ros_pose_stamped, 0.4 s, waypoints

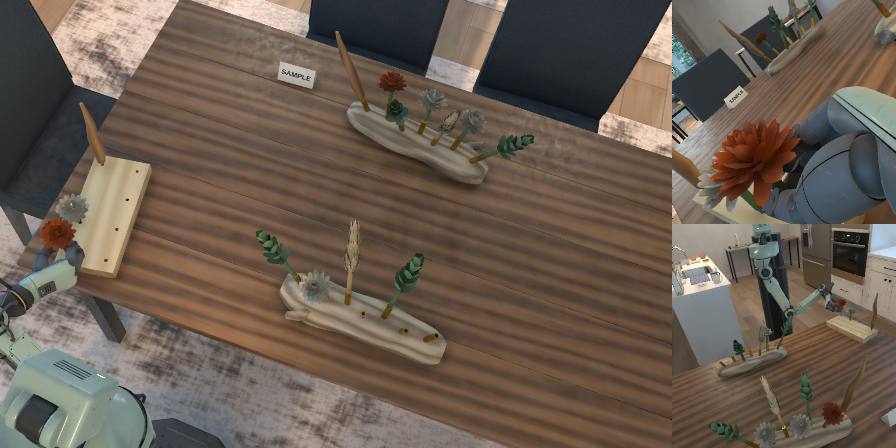R 205 562 111, 50 78 -38, 84 -54 0, 5, tips 20 43 149, 31 66 150, 8 68 151, -13 51 67. Camera 146 -364 1746, 35 31 -89, 78 -62 9
pose: {position: {x: 0.2049, y: 0.5615, z: 0.1107}, orientation: {x: -0.727, y: -0.398, z: -0.490, w: 0.268}}
gripper: {position: 0.0048}
thumb: {thumb_x: 0.0201, thumb_y: 0.0427, thumb_z: 0.1491}
index: {index_x: 0.0307, index_y: 0.0657, index_z: 0.1498}
middle: {middle_x: 0.0078, middle_y: 0.0676, middle_z: 0.1509}
ring: {ring_x: -0.0133, ring_y: 0.0513, ring_z: 0.0670}

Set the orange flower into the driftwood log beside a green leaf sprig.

pose: {position: {x: 0.2375, y: 0.5212, z: 0.1506}, orientation: {x: -0.714, y: -0.381, z: -0.532, w: 0.250}}
gripper: {position: 0.0000}
thumb: {thumb_x: 0.0205, thumb_y: 0.0581, thumb_z: 0.1445}
index: {index_x: 0.0297, index_y: 0.0604, index_z: 0.1480}
middle: {middle_x: 0.0072, middle_y: 0.0583, middle_z: 0.1470}
ring: {ring_x: -0.0133, ring_y: 0.0509, ring_z: 0.0672}
